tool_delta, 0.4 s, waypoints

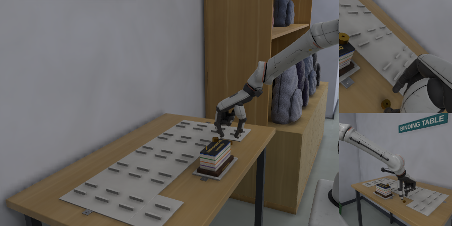R 231 497 1262, 0 100 0, -95 0 32, 22, tips 21 36 176, 21 98 178, 9 62 105, -14 57 94, -31 55 85. Base. Camera 542, -1 30 95, 100 5 0

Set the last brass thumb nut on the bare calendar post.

R499499530500500498499t500500500i499499500m500500500r500500500l500501500 B500500500
